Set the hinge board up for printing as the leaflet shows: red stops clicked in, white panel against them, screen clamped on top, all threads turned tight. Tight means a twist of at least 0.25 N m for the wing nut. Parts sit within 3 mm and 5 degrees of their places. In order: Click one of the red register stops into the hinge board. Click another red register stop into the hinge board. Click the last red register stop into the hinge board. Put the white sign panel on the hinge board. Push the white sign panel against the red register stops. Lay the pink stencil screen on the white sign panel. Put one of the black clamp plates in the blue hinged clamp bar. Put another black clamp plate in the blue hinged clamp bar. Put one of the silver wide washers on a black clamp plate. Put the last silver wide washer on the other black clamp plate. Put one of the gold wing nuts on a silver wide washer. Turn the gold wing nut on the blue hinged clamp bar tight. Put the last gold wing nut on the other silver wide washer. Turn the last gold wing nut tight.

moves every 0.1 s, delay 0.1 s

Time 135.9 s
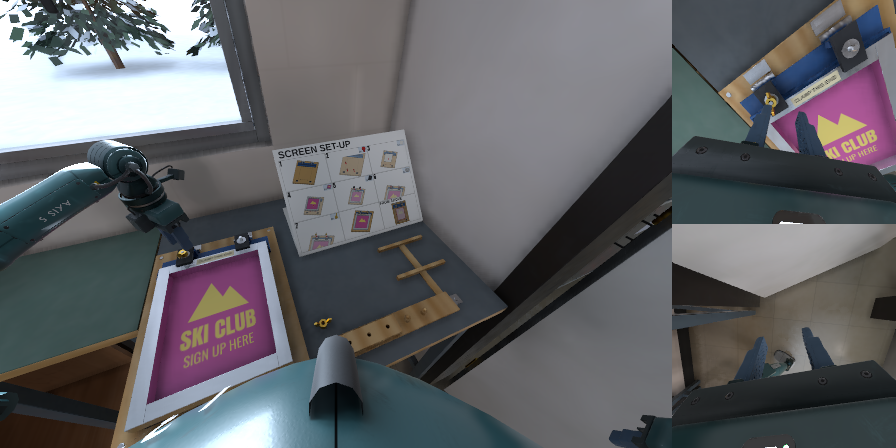C544 R625635254518597517564501423050e620533187 L413603341502600505589500454035e379562272 E500543

L559505473510516492500
L561506472510517491500
L561505472509517490500
L561505472509517489500
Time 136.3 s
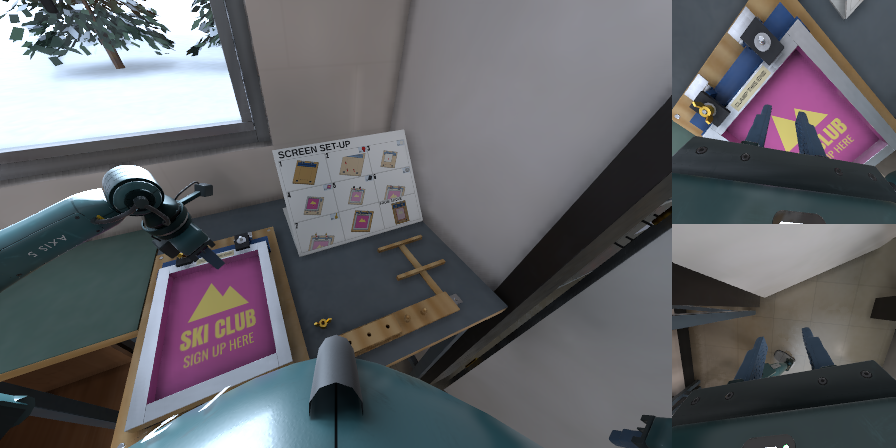C544 R625634254518597517564501423050e620533187 L437605330515597518576500435035e377564266 E500543

L562505471508517489500
L562505471508517489500
L561504471507517488500
L558504471506516488500
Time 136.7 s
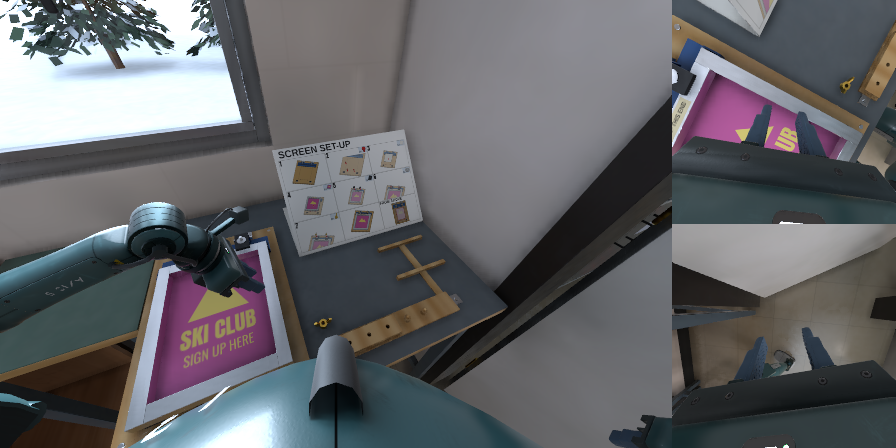C544 R625634254518597517564501423050e620533187 L464607317535591524557500418035e380571267 E500543

L554506473505515489500
L544511478504512491500
L532516484503509493500
L518517491501505496500
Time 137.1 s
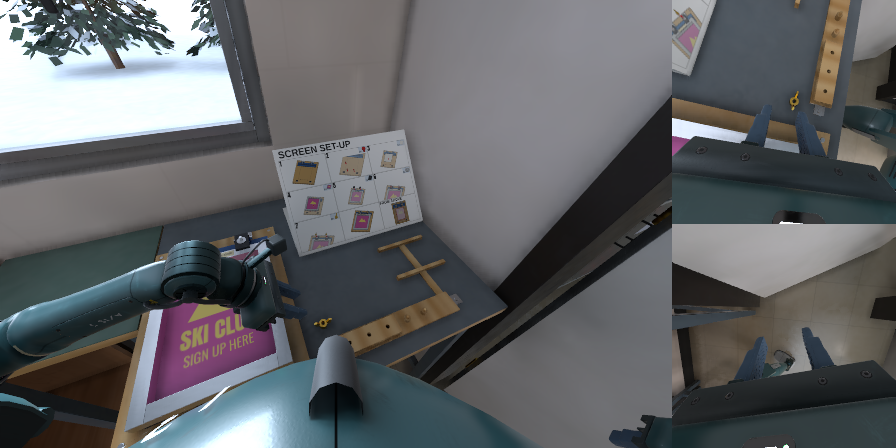C544 R625635254518597517564501423050e619533187 L486610306553582521538499407035e388582270 E500543

L507515496500502498500
L502509499
hold
hold
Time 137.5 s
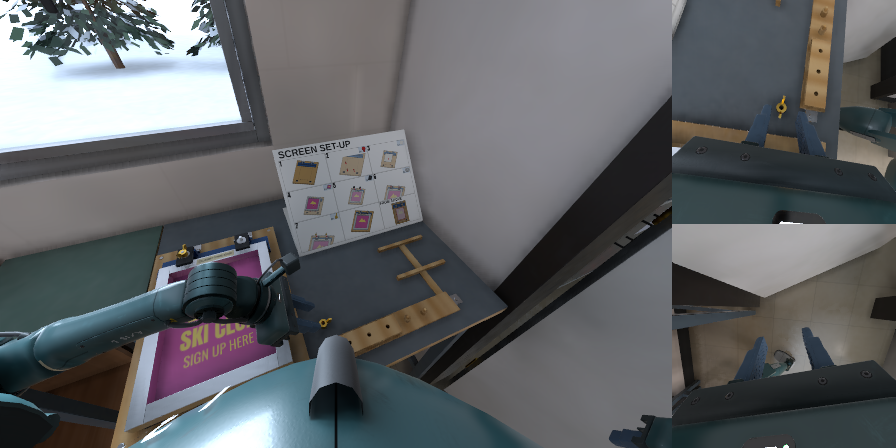C544 R625634254518597517564501423050e620533187 L491616303558579519533499406035e390586268 E500543

L499500500
hold
hold
hold
L506506502
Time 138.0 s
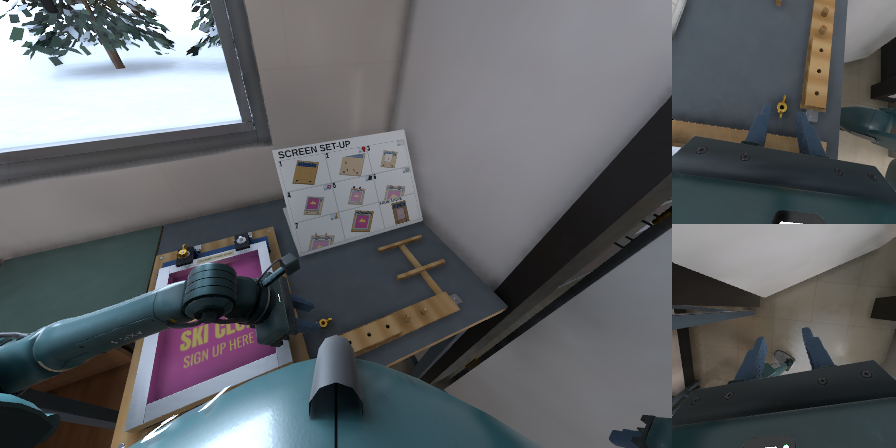C544 R625634254518597517564501423050e620533187 L491616303558579519533499406035e390586268 E500543

L511513504500501500500
L513519505500502501500
L512521505500502501500e511509505
L508519503e507506502
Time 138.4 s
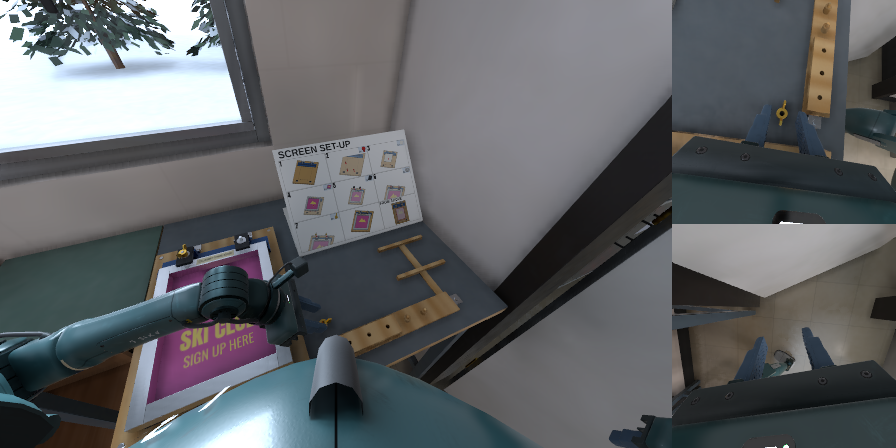C544 R625634254518597517564501423050e620533187 L495621305557580519532499405035e393590270 E500543

L503514501
L501508499
hold
L500500500
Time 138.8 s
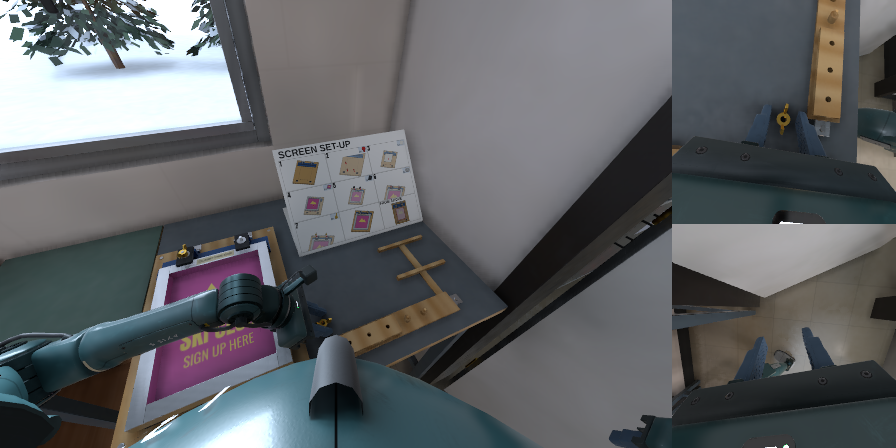C544 R625634254518597517564501423050e620533187 L497628306557580518531499405035e395592270 E500543

L500499500500500500465
hold
hold
hold
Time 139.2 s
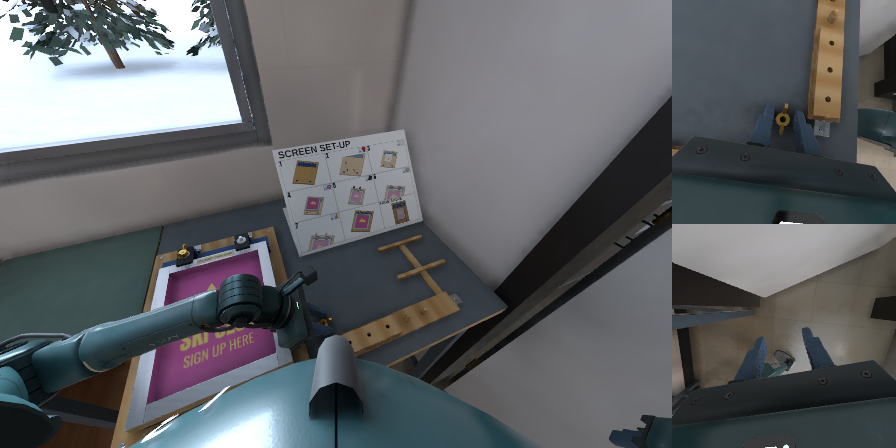C544 R625635254518597517564501423050e620533187 L497627306557580518531499405023e395592270 E500543

hold
hold
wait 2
L499490502
L495480505500497500500
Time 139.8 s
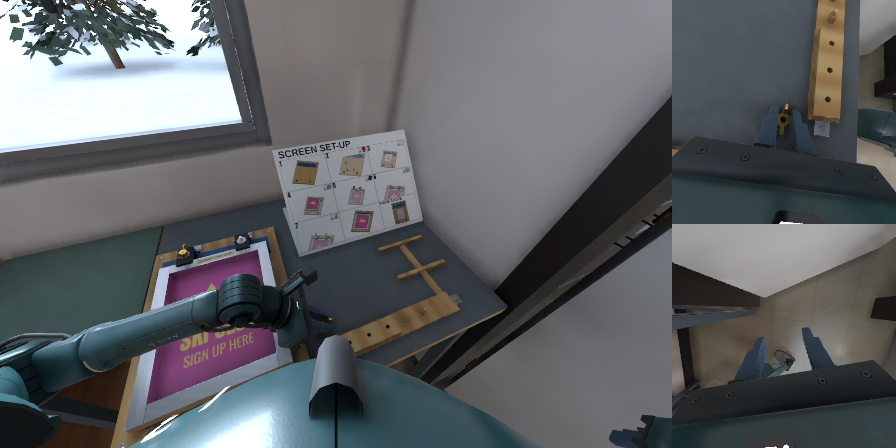C544 R625635254518597517564501423050e620533187 L497627306557580518531499405017e395592270 E500543

L484476515500489500500
L472477527501480500500
L460481539501472500500
L452484546500466500500
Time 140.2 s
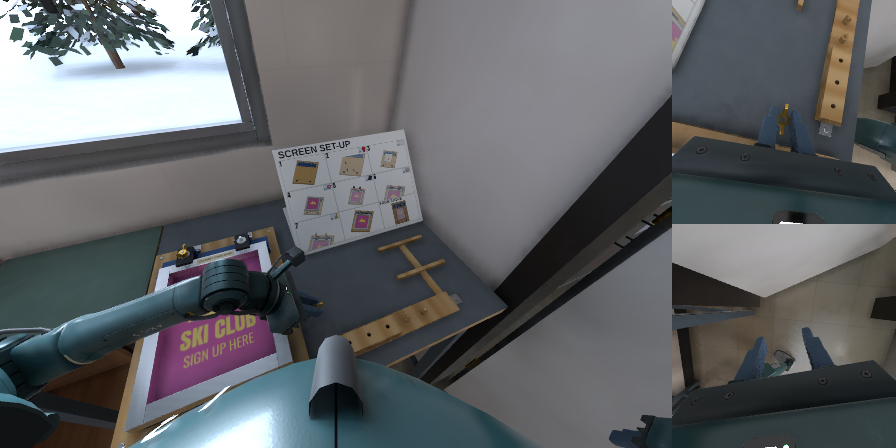C544 R625635254518597517564501423050e619533187 L490618312554580527546500411017e392588270 E500543

L448486550500463500500
L447486550501463501500
L446486549501463501500
L446486547501464501500
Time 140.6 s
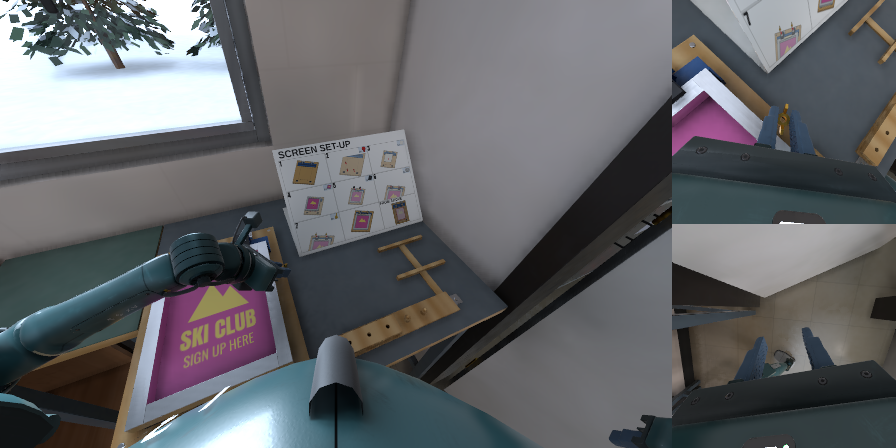C544 R625635254518597517564501423050e620533187 L469611333533580551584499446017e387584267 E500543

L449487544500466501500e504496513
L454489539500469501500e506496515
L461492532501473501500
L470497525501479501500
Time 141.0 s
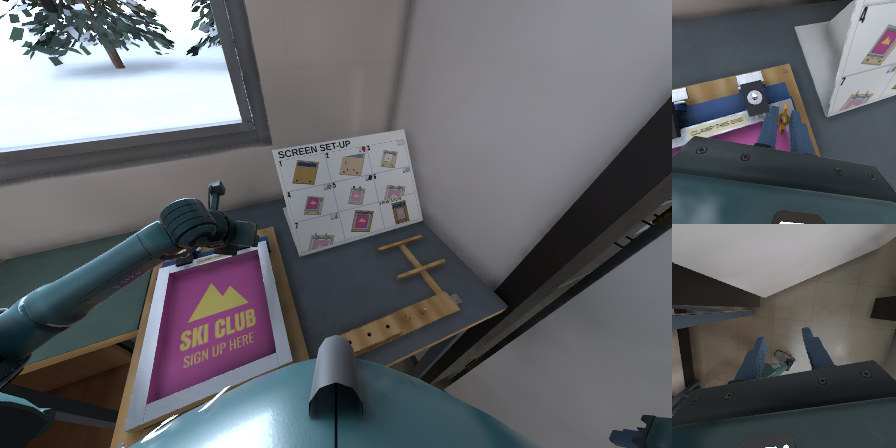C544 R625634254518597517564501423050e619533187 L447606351504580560600500493017e389582272 E500543

L482504516500487501500
L490509508500493501500
L496507503
hold
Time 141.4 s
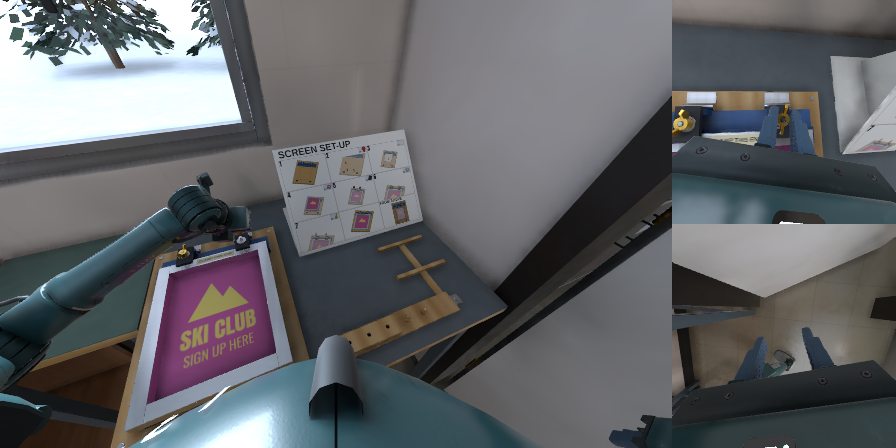C544 R625635254518597517564501423050e620533187 L438607359490579560599501516017e391583275 E500543

hold
hold
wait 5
L500502500500500499500
L500504499499500499500
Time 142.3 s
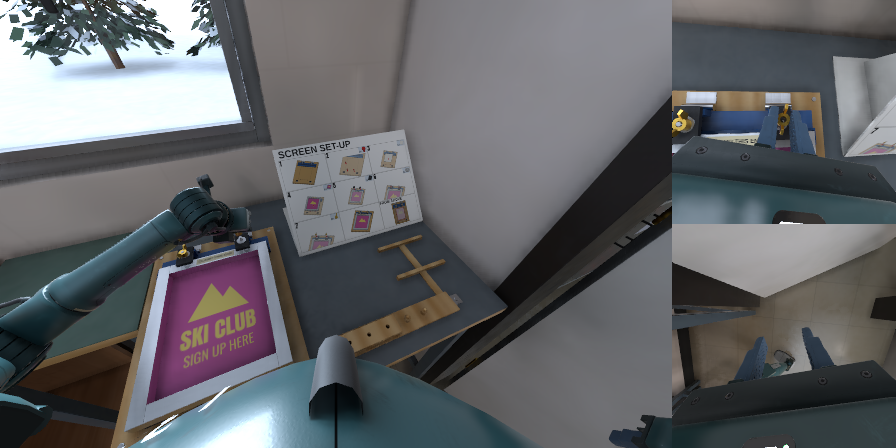C544 R625635254518597517564501423050e620533187 L438607359490579560599501516017e391583275 E500543

L500506498499500499500
L500506499499500499500
L500504500
L501503500
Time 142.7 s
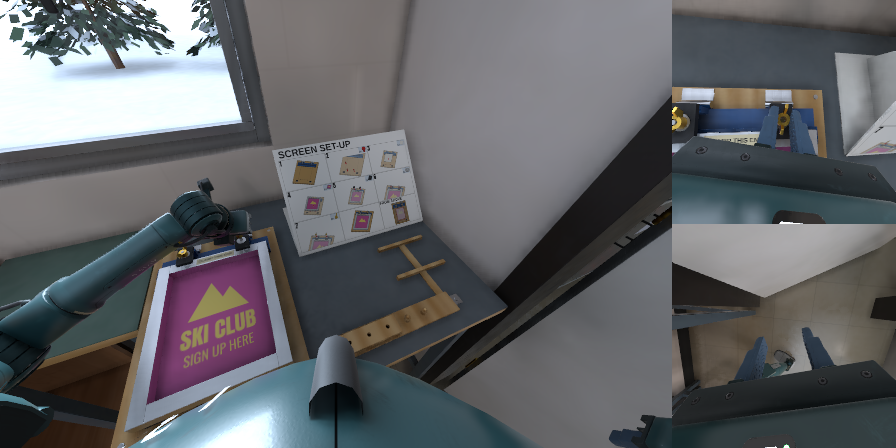C544 R625635254518597517564501423050e620533187 L437610359491580559599499516017e391584274 E500543

L501503499
L500504500
L500505500
L500506500
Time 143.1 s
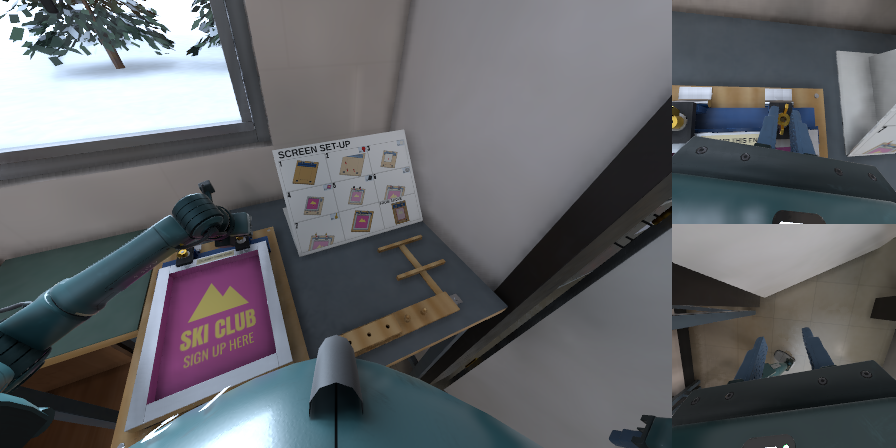C544 R625635254518597517564501423050e620533187 L438611359491580559599499516017e391584274 E500543

L500505500
hold
hold
L500500500
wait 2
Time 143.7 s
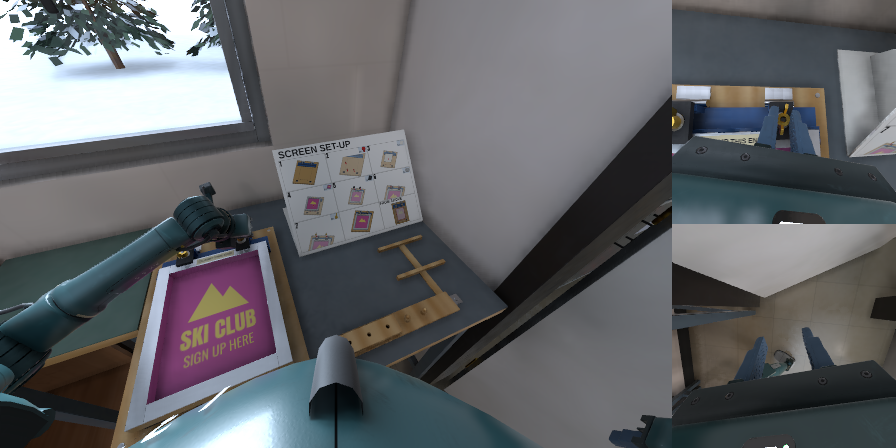C544 R625635254518597517564501423050e620533187 L438612359491580559599499516017e391584273 E500543

hold
hold
L500500500500500500512
hold
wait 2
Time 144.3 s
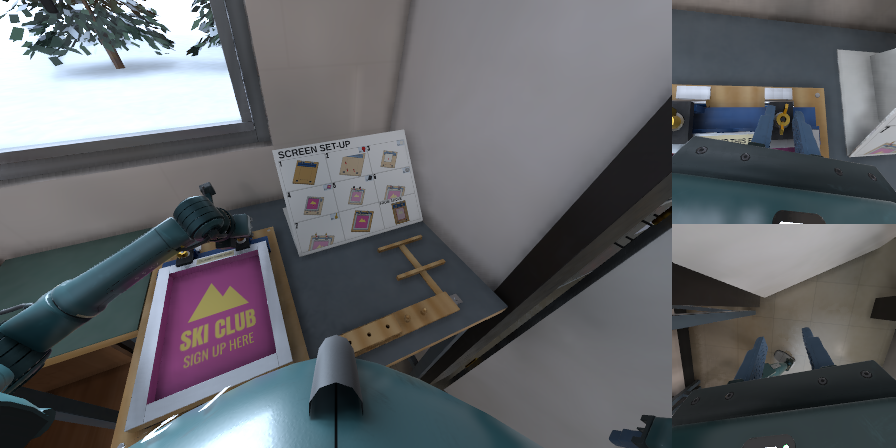C544 R625634254518597517564501423050e620533187 L438612359491580559599499516029e391584273 E500543

L500497500499500500521
L500491500
L499489500493500499500
L497492499483500497500
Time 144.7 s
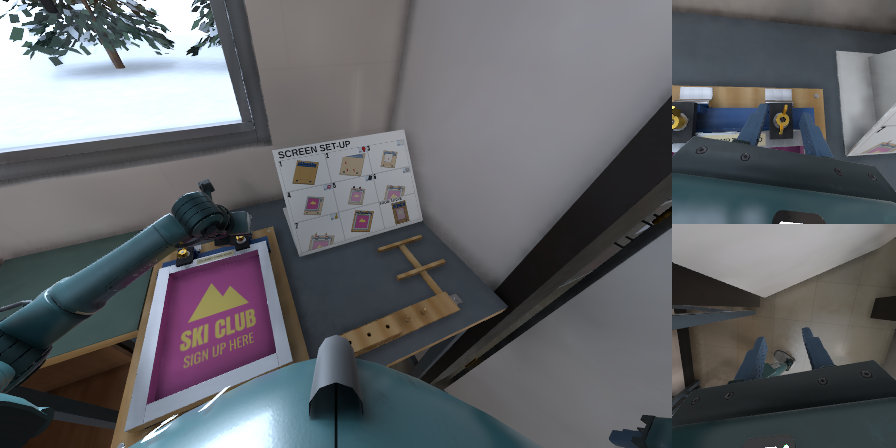C544 R625634254518597517564501423050e620533187 L438610358491581558599499516050e391584274 E500543

L496496498473500496500
L495497496467500495500
L496498495469500495500
L498500496475500496500e512480524
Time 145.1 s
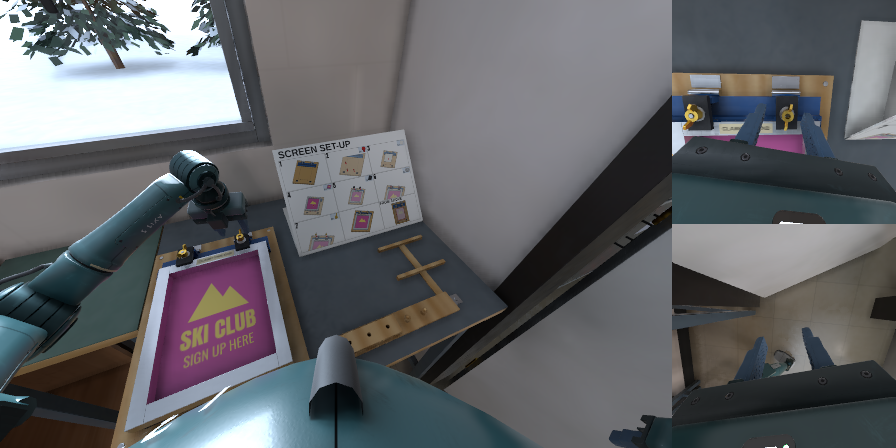C544 R625635254518597517564501423050e619533187 L436608357497598521599499516050e397579285 E500543

L498504497483500497500e504479516
L498509499492500499500e500488506
L499510495498499500500
L500505487
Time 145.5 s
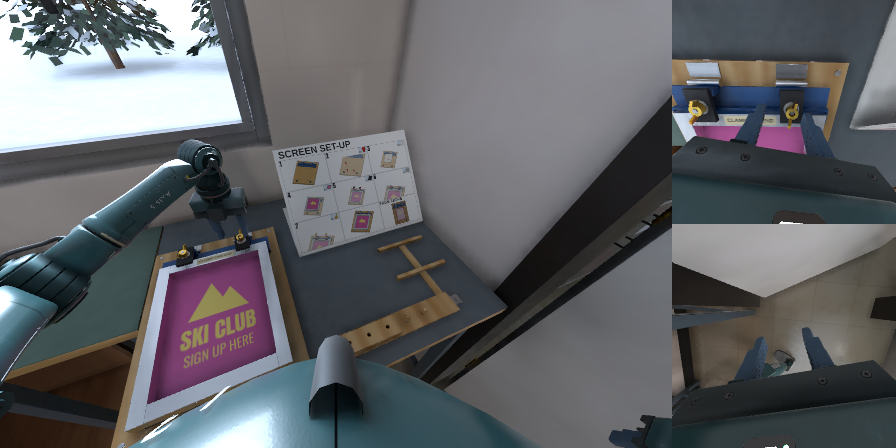C544 R625635254518597517564501423050e620533187 L435611356501600500599499516050e400572292 E500543

L497501484500498500500e485497489
L490501486e483492489
L484500492500498500500
L482500498
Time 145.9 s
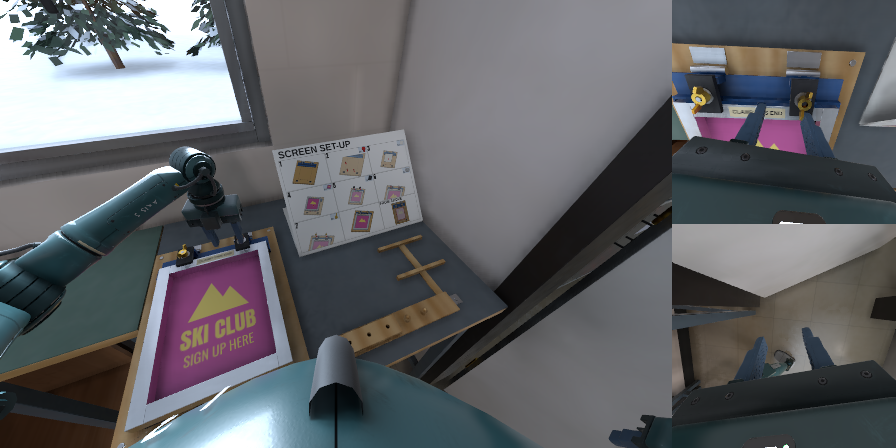C544 R625635254518597517564501423050e620533187 L433611350501600500598499518050e395571288 E500543

L482500505500498500500
L487501513500498500500
L492501518500498501500
L496500520500498501500
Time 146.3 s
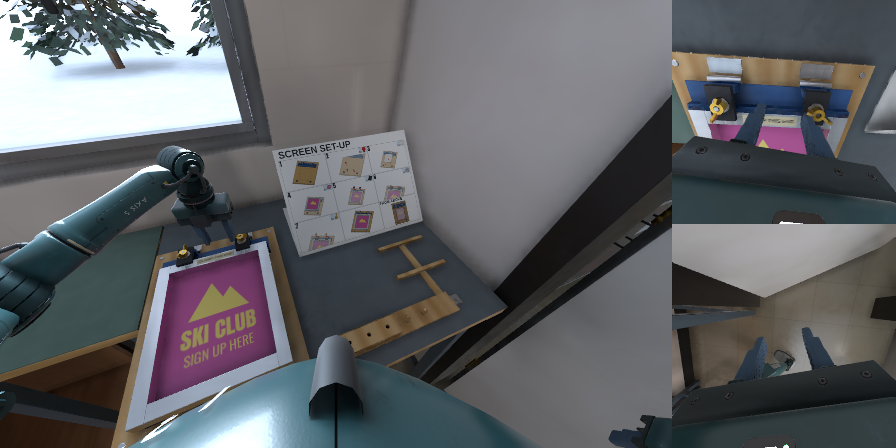C544 R625635254518597517564501423050e620533187 L427612353501600500598499520050e393570287 E500543

L501500519500498500500
L510500514500498500500
L516500508501498500500
L519500503501498500500
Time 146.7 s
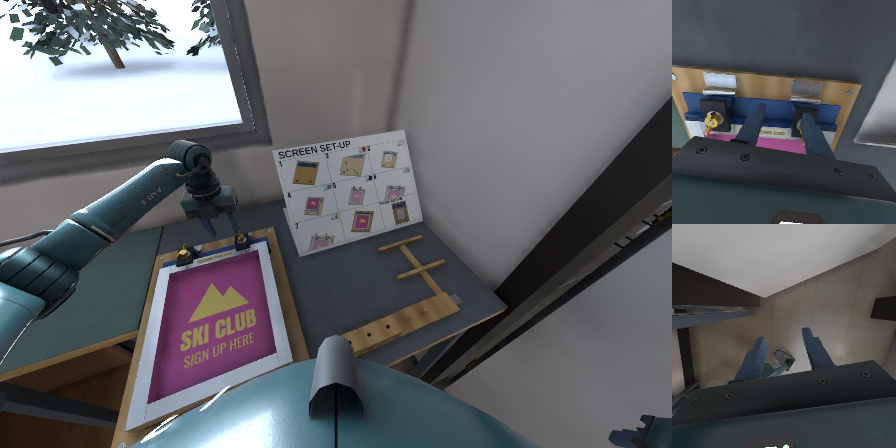C544 R625635254518597517564501423050e620533187 L428612360501600499597500523049e398569292 E500543

L519500496501498500500
L515500487500498500500
L509500481
L505500478500499499500
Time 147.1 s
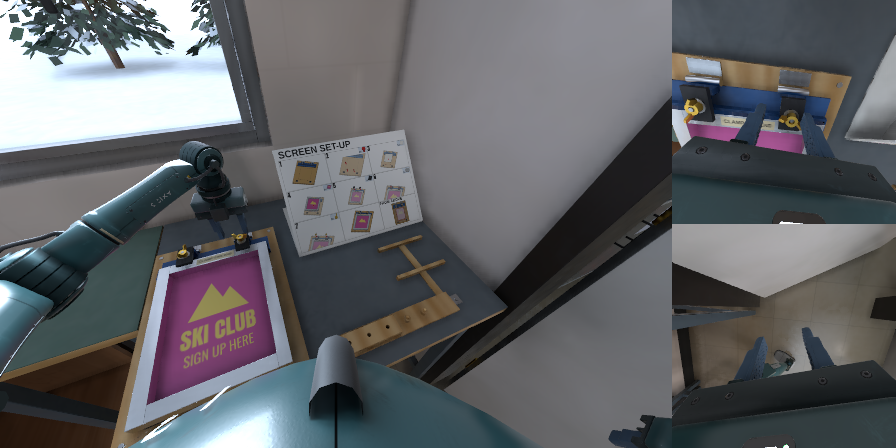C544 R625635254518597517564501423050e620533187 L435612357500600500596500526050e400570292 E500543

L500500480500498499500
L491500485
L484500491499498500500
L481501496499498500500
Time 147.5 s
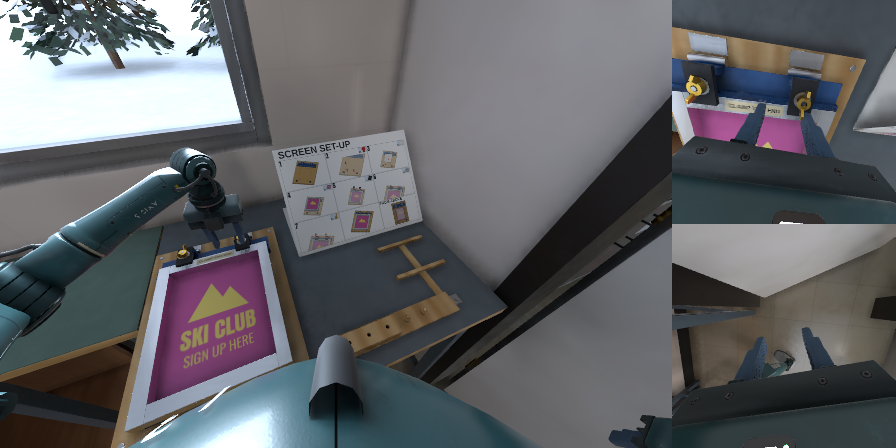C544 R625635254518597517564501423050e620533187 L433612350501600501596499528050e395571287 E500543

L482501503
L486500512500498501500
L491500518
L494500520500498500500
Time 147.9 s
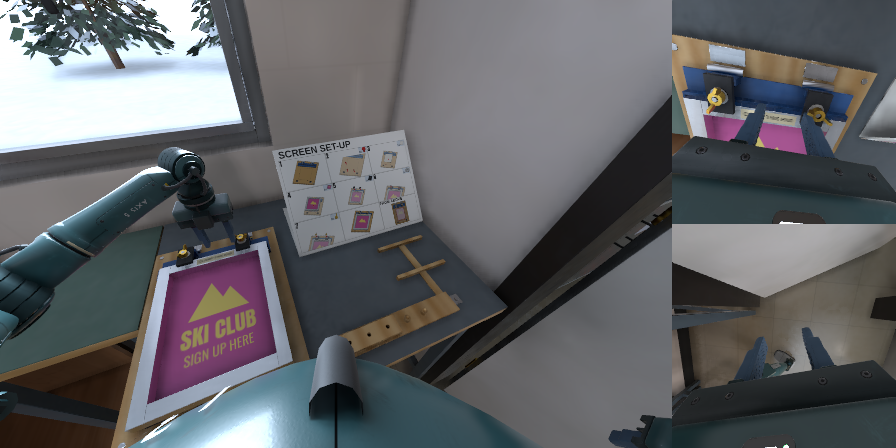C544 R625635254518597517564501423050e620533187 L427612352501600500595500531050e393570286 E500543

L500500518500498500500
L509500515501498500500
L516500509501498500500
L519500504501498500500
